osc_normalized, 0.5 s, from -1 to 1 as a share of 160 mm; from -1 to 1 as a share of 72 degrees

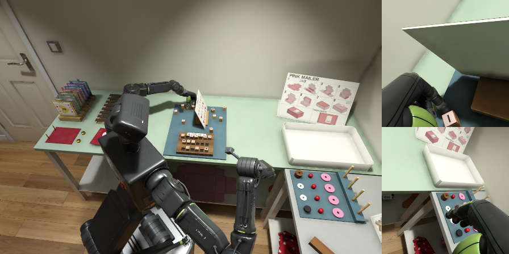R 360 -374 291, 0 0 -100, 100 0 0, 96, tips 15 -12 123, 21 106 124, 4 106 125, -13 107 122, -28 104 102. L 634 372 41, -1 -26 -97, -100 3 0, 7, tips 15 -31 124, 15 -62 126, 6 -44 74, -10 -40 66, -21 -39 59. Base. Camera -138 -607 1107, 42 55 -72, 78 -62 -2

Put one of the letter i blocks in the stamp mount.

[0.000, 0.000, 0.000, 0.000, 0.000, 0.000, -1.00, 0.000, 0.000, 0.000, 0.000, 0.000, 0.000, 0.000, 0.000, 0.000, 0.000, 0.000, 0.000, 0.000, 0.000, 0.000, -0.130, -0.052, 0.279, 0.000, 0.007, 0.035, 1.00, 0.001, -0.042, -0.010, 0.004, 0.039, -0.011, 0.000, -0.001, -0.022, 0.001, 0.001, -0.022, 0.003, 0.003, -0.020, 0.000, 0.000, 0.000]
